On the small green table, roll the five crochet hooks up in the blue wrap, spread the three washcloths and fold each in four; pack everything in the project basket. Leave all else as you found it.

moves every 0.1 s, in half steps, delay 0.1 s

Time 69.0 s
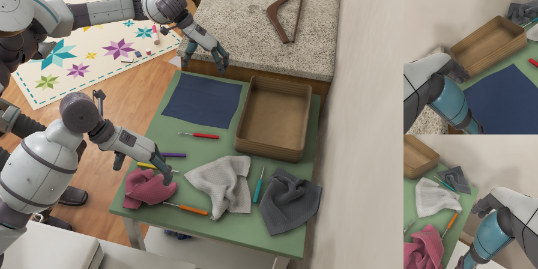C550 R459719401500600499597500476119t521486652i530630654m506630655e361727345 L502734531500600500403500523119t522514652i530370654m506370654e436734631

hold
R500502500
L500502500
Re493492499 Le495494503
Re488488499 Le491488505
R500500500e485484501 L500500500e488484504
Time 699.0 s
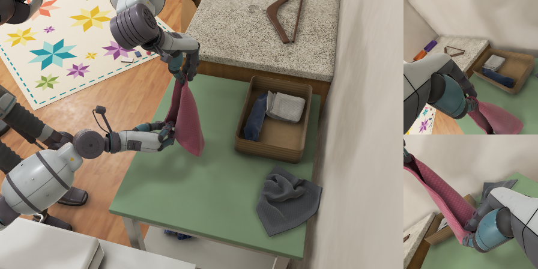C550 R472734454551537577584500445000t523544654i532565656m506562654e332736359 L488683457504600504432506427000t520451652i530431655m506433653e449628547

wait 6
R502500499498500501500 L501500506e497490504
R502498499496498502500 L502500512498498501500e495482512
R504494500493496504500 L505500522497496504500e492474523
R506492499491496505500 L508504532496496505500e489468531
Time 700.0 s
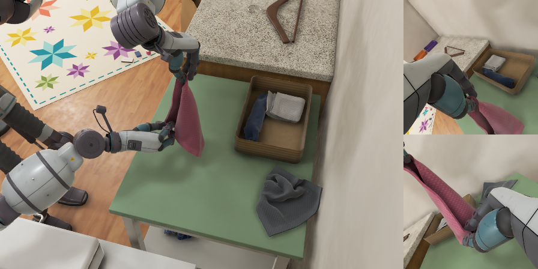C550 R472734453551538577584500445000t523544654i532565656m506562654e332735359 L488683458504600504432506427000t520451652i530431655m506433653e449626548

R507490501489496506500 L511504542494494506500e488464541
R507486501489494508500 L509504547494494506500e488466545
R510486502487492509500t501526491 L509504547494494506500e488470545
R510486502484492508500i497482493 L511504546492494506500e493484547
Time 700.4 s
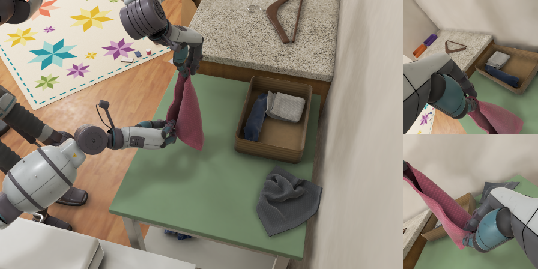C550 R473733453546546576586500448000t523544654i532564656m506562654e337729356 L490684466500600500435500424000t520452652i530431655m506433653e446619556

R509486500484494508500 L511506546492494506500e499498548
R510484502486494508500 L511506546494494506500
R510484502486494508500t501527490m500494497 L510506544494494506500
R508484502486494508500 L511506542492494506500
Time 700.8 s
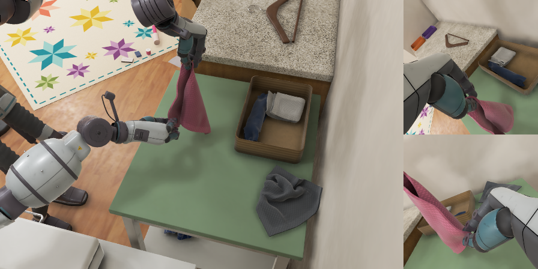C550 R475730453540556573588499453000t523544655i532564655m506561654e344722354 L492685476496600495438494422000t520452652i530431655m506433653e446618566

R509482504484494508500m500494497 L511506542492494506500
R509484504484494508500 L511506542494494506500
R512482505484494508500e538468500 L510508540494494506500
R512482505484494508500 L509508538492492506500
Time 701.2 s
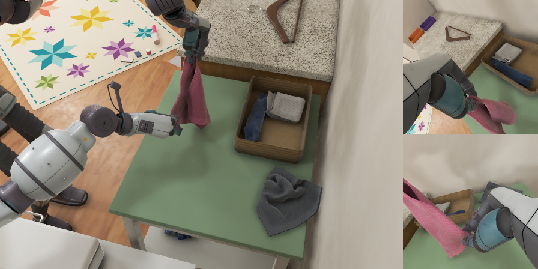C550 R477727454534565568590500456000t523544655i532564655m506560654e351716354 L494686483493599490442487420000t520452652i530431655m506433653e446621576

R511480508484494508500 L510508540492492506500e496508543
R510480510484494508500 L510508540492494506500
R511478512483494507500 L509508538491494505500
R513478511483494507500 L508510536491494505500
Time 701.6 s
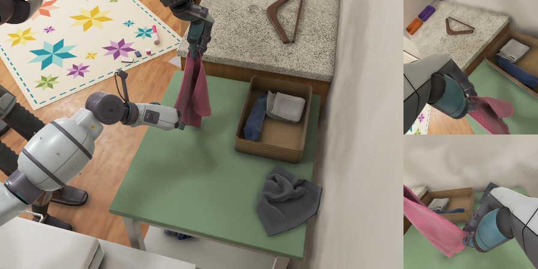C550 R479723455526575561592500460000t523544655i532564655m506559653e360711355 L496688492488598483447480418000t520452652i530431655m506433653e445623585

R514478513483494507500 L510508536493494504500
R513478516483494507500 L510508536493496504500
R513478516483496507500 L509508534491496505500
R512478514482496505500 L509510534492494506500e492510536
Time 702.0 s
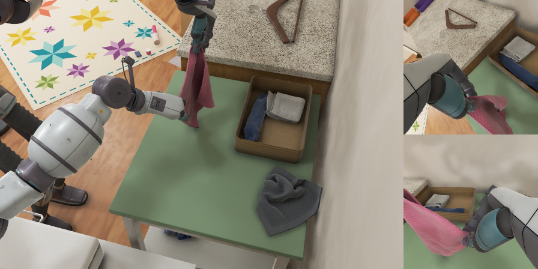C550 R481719458520583552593500464000t523544655i532564655m506559653e369706358 L498690500486596477451473417000t520452652i530431655m506433653e445627593

R510478515482496505500 L509510534492494506500
R510478515483496507500 L507510530491496505500
R513476516485496506500 L506510528493496504500i500514495
R513476516485498506500 L506510528493496504500
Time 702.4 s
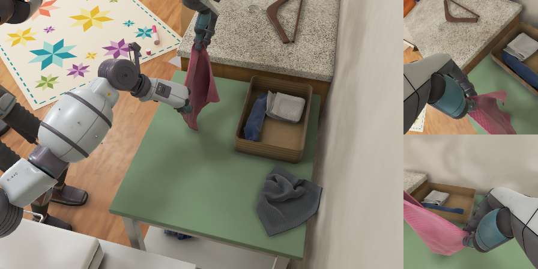C550 R483715460515589542594500467000t523544654i532564655m506559653e379701362 L499692506483594470455466417000t520452652i530431655m506433653e443630601

R511478517485498506500 L508510528493496504500
R512478514484498504500 L508512528492496502500m500506498
R513478516486498503500e535470520 L507512526492494502500
R511478517487496505500e536466521 L506512524493496504500t504480493
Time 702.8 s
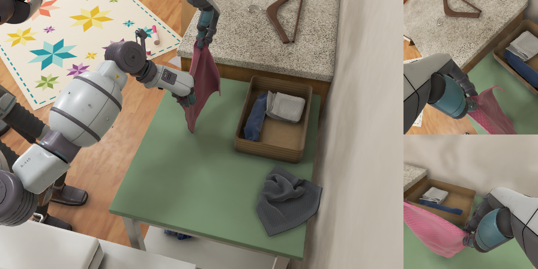C550 R486710463511594533595500468000t523544654i532563655m506559653e388696367 L501694512482592465459461418000t520452653i531432655m506433653e442633607

R511476517487496505500 L506512524493496504500
R510476515486498503500 L506514524493496504500
R511478517486498503500 L505514522493496504500e490506524
R511478517487498505500 L507514521493496504500i498514494e492508520
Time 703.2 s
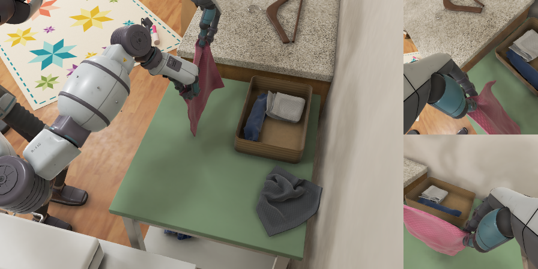C550 R488706466508597525596500470000t522544654i532563655m506559653e395689372 L502697516481590460462456419000t520452653i531432655m505433654e440637613

R508478516488498504500 L507510517495496503500
R508482514490500503500 L503510514495498503500
R506490511494500501500 L503508510
R503492505496500500500 L501504506497498499500
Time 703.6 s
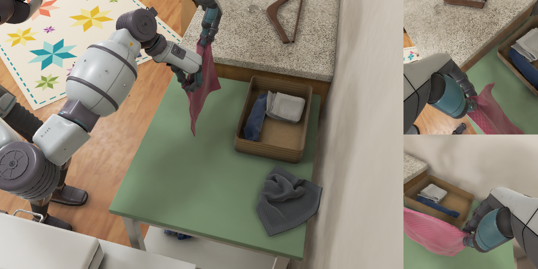C550 R490702469505599516596500472000t522544654i532563655m506559653e401684377 L503699520480587456465451420000t519452653i530432655m505433654e439638617

hold
L500500500500500500500
hold
hold
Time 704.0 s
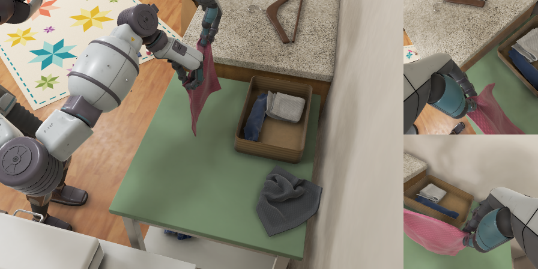C550 R490700470504599513596500471000t522544654i532563655m506559653e402682378 L503700521480587454466450420000t519452653i529432655m505433654e438639618

hold
hold
R500500500
hold
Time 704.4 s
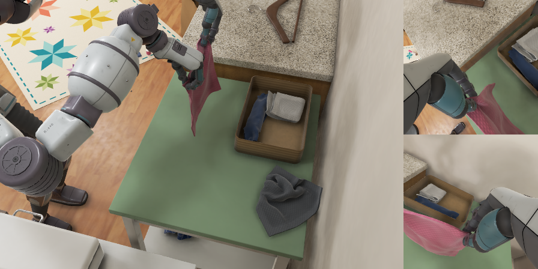C550 R491701470504599513596500471000t522544654i532563655m506559653e402682378 L503700521480587454466450420000t519452653i529432655m505433654e438639618

hold
hold
hold
R508500498 L508500498
R519500497 L518500495
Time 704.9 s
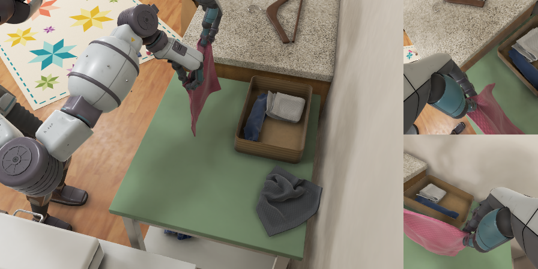C550 R491701470504599513596500471000t522544654i532563655m506559653e402683378 L503700521480587454466450420000t519452653i529432655m505433654e438639618

R530504493501498502500 L532504492
R541506492 L542506489
R546512489501500502500 L550510487e518502466
R547516491 L550514487e518504466
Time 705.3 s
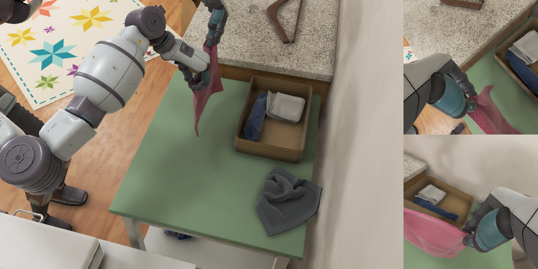C550 R496701468503599514596501472000t522544654i532563655m506559653e404683380 L509700520480587454466450420000t519452653i529432655m505433654e441640614

R541518492 L542518489e514506472
R530520493499500498500 L532522492
R519530497495500496500 L520530496
R512540498494500492500e496514497 L514538497
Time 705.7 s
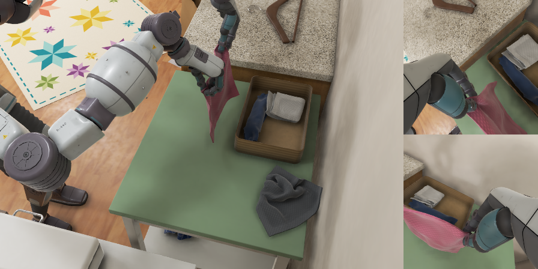C550 R505705467502599514596502472000t522544654i532563655m506559653e406684383 L519704517479587454466450420000t519452653i529432655m505433654e444641607

R507548501493500490500e493518495 L510548497
R503552501493500490500e490524494 L504552500
R494550501493500490500e490524494 L496550502
R484546504494500489500 L487546505
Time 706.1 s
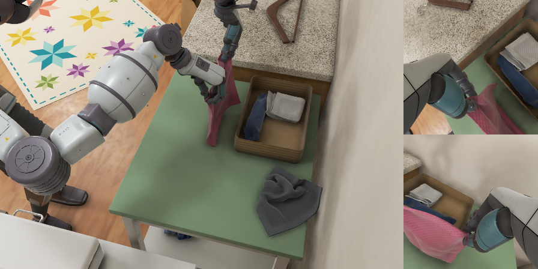C550 R507715466508599509596494472000t522544654i532564655m506559653e405688383 L521714517480587454466450420000t519452653i529432655m505433654e446646606

R474540507494500489500 L474540507
R464540508494500489500 L466538509
R460540510495500491500 L462538509e489506526
R458540511495500491500 L460538510
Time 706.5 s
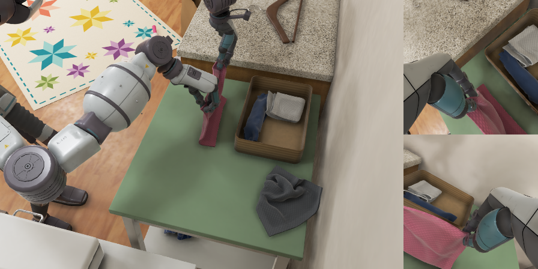C550 R502724467516599504595486473000t522545654i532564655m506559653e402694380 L516723518480587454466450420000t519452653i529432655m505433654e445650610

R460538510496500493500 L462536509
R460540510496500493500 L463540511
R464538508496500493500e486520491 L464536508
R464538508496502493500e489516492 L466538509500502500500
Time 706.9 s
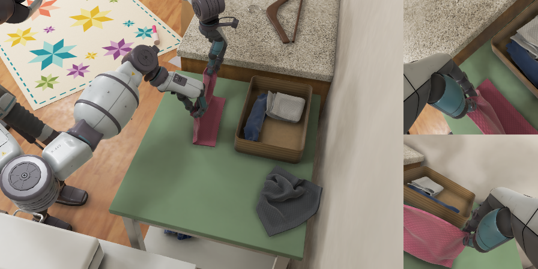C550 R494732469522598501594479473000t522545654i532564655m506559653e397699378 L508731520480587454466450420000t519452653i529432655m505433654e443652615

R464538508494502494500 L466538509
R464538510495500496500 L466536509501502502500
R464538510495500496500 L464536510501504502500e492508515
R464536508495500496500 L464534508e490508519
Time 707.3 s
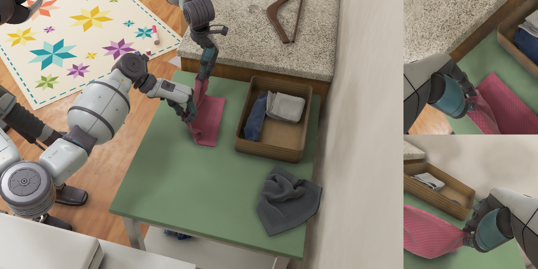C550 R487740471527596498593474473000t522545654i532564655m506559653e395704377 L501739522480587455465450421000t519452653i529432655m505433654e441655619

R462536509495500496500 L464534508498502501500e490510519
R462534509494502494500 L462534509498504501500
R461536512495502496500 L462534509
R461534512495502496500 L464532508500502500500
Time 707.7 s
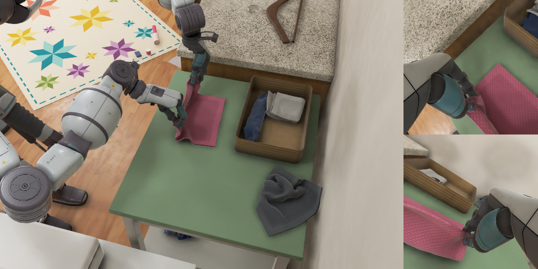C550 R479747473531595494591469474000t522545654i532564655m506559653e392709377 L493747524478587455463450422000t519452653i529432655m505433654e439658623

R460534510495500496500e493520504 L463532511500502500500
R460534510495500496500e495518503 L460532510500504500500
R460530510495500496500e493520504 L460532510
R458530511496502497500e491524505 L460530510501502502500
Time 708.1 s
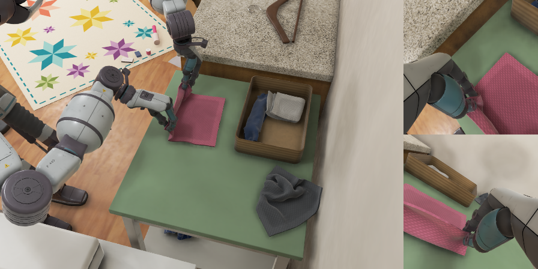C550 R470754475534594491590465474000t522545654i532564655m506559653e391714377 L485753526478587455461450423000t519452653i529432655m505433654e437661627

R458528511498502496500e489524506 L458526511501502502500
R457526509498500496500e488522504 L460524510500502500500
R462522509498500496500e490520503 L462522509500502500500
R468518508498500496500e493516504 L468518508500502500500
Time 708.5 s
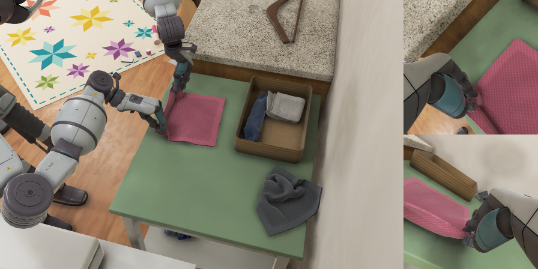C550 R462760477537592489589462474000t522545654i532564655m506559653e388719378 L476759528477587456460450423000t519452653i529432654m505433654e434663631

R478512505 L478510505
R486508503 L486506503
hold
hold
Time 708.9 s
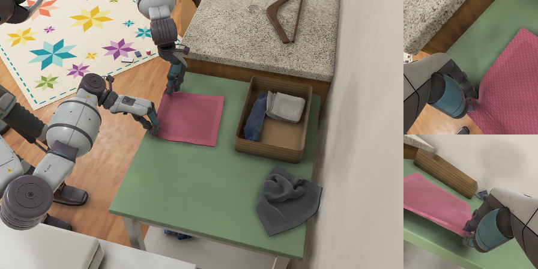C550 R457763478539592489588460475000t522545654i532564655m506559653e387721379 L471762529477587456459450423000t519452653i529432654m505433654e433664633

L500500500500502500500
R500500500
hold
hold
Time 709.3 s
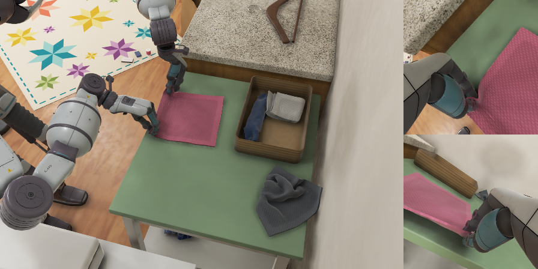C550 R456763478538592489588460475000t522545654i532564655m506559653e387721379 L470762529476587456459450424000t519452653i529432654m505434654e433664633

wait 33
Rt501523492i497486494m501497498 Lt504482494i500512495m501504498
Rt500516496i497492497m500500499 L500498500t503491498i500506498m501501500
R498502501t499505498i498502499m500507501 Lt502502500i500497500m500495501
R496502502499500498500t500505499i499502499m500505501 L498496501t501501500i500499500m500498500
Ri500508500m500508501 Lt501504500i500496500m500495500
R498500501t501506499i500505499m500504501 L500496500t501503500i500498500m500499500
